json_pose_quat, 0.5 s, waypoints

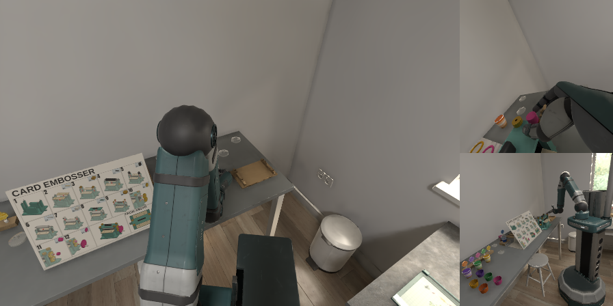R 72 -525 1020, 55 -74 -39, -80 -60 2, 17, tips 16 24 125, 15 70 126, 6 44 74. Base. Head -84 40. Camera -52 88 1643, 7 -77 -64, -100 -10 0
{"arm": {"position": [0.072, -0.525, 1.020], "rotation": [0.252, 0.748, -0.369, 0.491], "gripper": 0.017, "thumb": [0.016, 0.024, 0.125], "index": [0.015, 0.070, 0.126], "middle": [0.006, 0.044, 0.074]}, "base": [0.000, 0.000, 0.000], "head": [-1.475, 0.693]}

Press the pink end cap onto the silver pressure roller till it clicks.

{"arm": {"position": [0.072, -0.524, 1.018], "rotation": [0.313, 0.662, -0.340, 0.591], "middle": [0.006, 0.044, 0.075]}}
